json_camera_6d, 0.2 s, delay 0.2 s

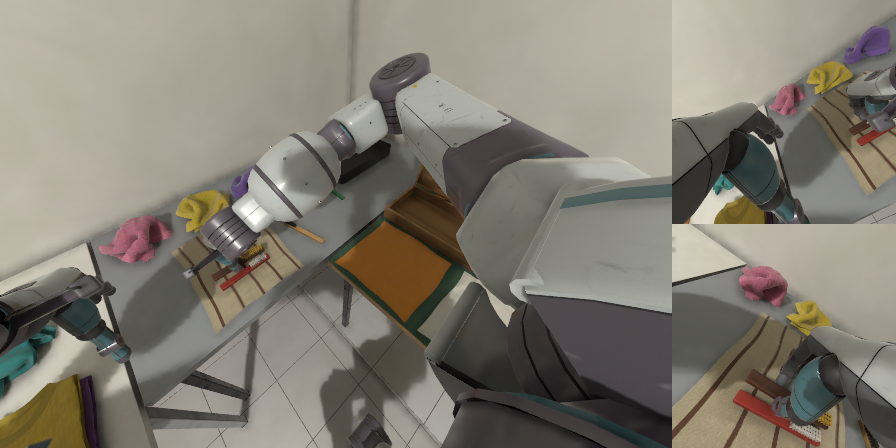R -303 113 651, -1 66 75, -70 -54 47, 17, tips 21 38 153, 30 75 154, 6 75 155. L -394 167 389, 0 66 75, 70 53 -47, 119, tips 22 14 152, 30 -130 154, 6 -130 154. Base. Head -45 48. Camera 1407, 0 -67 -74
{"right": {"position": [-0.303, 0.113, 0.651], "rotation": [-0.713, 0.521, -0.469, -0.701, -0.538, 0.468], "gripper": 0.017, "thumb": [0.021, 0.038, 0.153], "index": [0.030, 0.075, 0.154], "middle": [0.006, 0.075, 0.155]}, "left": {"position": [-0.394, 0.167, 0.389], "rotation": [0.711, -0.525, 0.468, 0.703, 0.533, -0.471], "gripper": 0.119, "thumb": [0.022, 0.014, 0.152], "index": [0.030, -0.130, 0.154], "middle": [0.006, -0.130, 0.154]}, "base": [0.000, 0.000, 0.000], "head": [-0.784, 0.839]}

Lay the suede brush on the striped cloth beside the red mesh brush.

{"right": {"position": [-0.303, 0.118, 0.658], "rotation": [-0.713, 0.517, -0.474, -0.701, -0.534, 0.472], "gripper": 0.003, "thumb": [0.021, 0.048, 0.151], "index": [0.030, 0.070, 0.153], "middle": [0.006, 0.071, 0.153]}, "left": {"position": [-0.394, 0.167, 0.389], "rotation": [0.711, -0.525, 0.468, 0.703, 0.533, -0.471], "gripper": 0.119, "thumb": [0.022, 0.014, 0.152], "index": [0.030, -0.130, 0.154], "middle": [0.006, -0.130, 0.154]}, "base": [0.000, 0.000, 0.000], "head": [-0.783, 0.839]}
